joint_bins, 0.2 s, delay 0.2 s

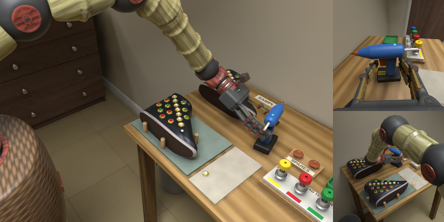R joints -7 65 12 65 -85 59 -42, 841 -142 81, 35 -82 -46, -92 -39 0, 66. Torso joints 265. Camera 226 -577 694, 38 68 -63, 88 -48 0

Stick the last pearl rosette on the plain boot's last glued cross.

122 115 131 141 135 127 130 51 128
